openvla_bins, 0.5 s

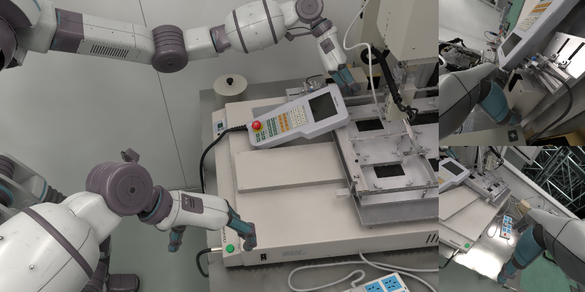R -18 185 848, 11 68 73, 99 -12 -3, 119, tips 21 -14 152, 30 130 154, 6 130 155. L 402 -205 1351, 66 51 56, -4 -71 70, 67, tips 22 -13 153, 34 -100 155, 9 -100 154. Camera 1835, -10 -67 -73

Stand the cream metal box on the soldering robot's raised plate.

128 128 128 128 128 128 255 128 128 128 128 128 128 128 128 128 128 128 128 128 128 128 171 128 142 129 128 118 128 128 117 129
